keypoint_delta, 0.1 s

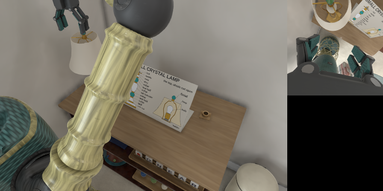R -297 379 777, 0 100 0, 95 0 -32, 90. Base. Camera 943, -2 71 70, 100 3 0

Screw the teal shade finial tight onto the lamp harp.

done
